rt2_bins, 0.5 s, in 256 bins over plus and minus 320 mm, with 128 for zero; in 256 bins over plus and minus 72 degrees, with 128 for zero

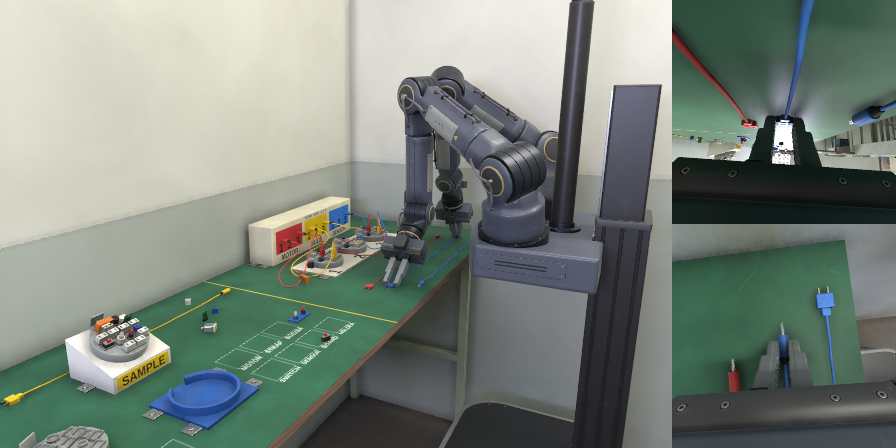R 317 -287 15, -1 -46 -89, -100 3 0, 10. L 332 226 15, 2 77 -64, -100 2 0, 18. Base. Camera -165 1402 483, 47 -85 -24, -87 -49 -1

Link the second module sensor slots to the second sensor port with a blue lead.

0 128 128 134 128 128 128 255 128 127 134 128 128 128 254 128 128 128
